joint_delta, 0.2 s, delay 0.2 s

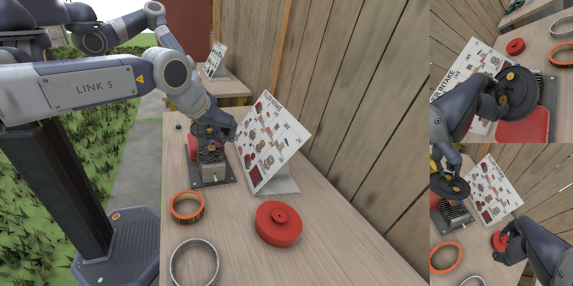R joints 81 93 -89 108 92 -53 3, 464 -290 321, 0 0 -100, 90 43 0, 22, tips 14 21 125, 16 72 125, 7 43 74, -10 41 66, -22 39 60. L joints 30 103 -121 98 77 -24 34, 499 46 221, 0 1 -100, -69 72 0, 9, tips 15 -31 123, 16 -67 125, 7 -43 69, -9 -40 61, -21 -40 55. Torso joints 634. Base. Camera 380 -688 606, 18 81 -56, 98 -20 1

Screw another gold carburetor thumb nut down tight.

R500500500500501500500501t499500500i500500500m500500500r500500500l500500500 L496488516514400448651503t501503500i501500500m500500501r500500500l500500500 B500500500
